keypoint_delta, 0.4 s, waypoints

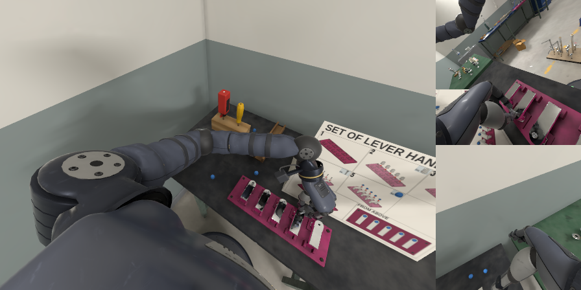R 827 331 38, -25 73 63, 97 17 18, 96, tips 15 -12 123, 21 106 124, 4 106 125, -13 107 122, -28 104 102. L 280 500 120, 2 100 -8, -52 8 85, 0, tips 15 -37 124, 16 -58 126, 7 -44 72, -10 -40 64, -22 -39 57. Base. Head 35 52. Camera 1458, 0 79 61, 100 0 0

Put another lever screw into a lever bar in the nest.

R500500500499499501499500500i500500500r500500500 L499512500t500497499i500503499m500500500r500500500l500500500 B500500501
